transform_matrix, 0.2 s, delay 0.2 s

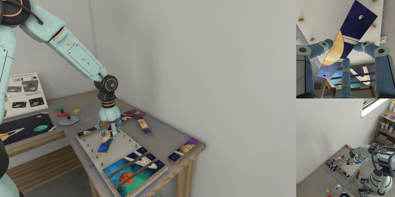R 346 -100 78, 1 1 -100, 38 -92 -1, 44, tips 0 -37 147, 21 14 145, -23 14 145. Base. Camera -109 -495 485, 85 38 -37, 41 -91 -1
matrix: 0.923 0.385 0.006 0.346 0.385 -0.923 0.011 -0.100 0.010 -0.008 -1.000 0.078; gripper: 0.044; thumb: 0.000 -0.037 0.147; index: 0.021 0.014 0.145; middle: -0.023 0.014 0.145
base: 0.000 0.000 0.000

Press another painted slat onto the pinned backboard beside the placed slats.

matrix: 0.962 -0.274 0.003 0.321 -0.274 -0.962 0.004 -0.173 0.002 -0.004 -1.000 0.069; gripper: 0.028; thumb: 0.000 -0.025 0.143; index: 0.022 0.006 0.144; middle: -0.023 0.007 0.144
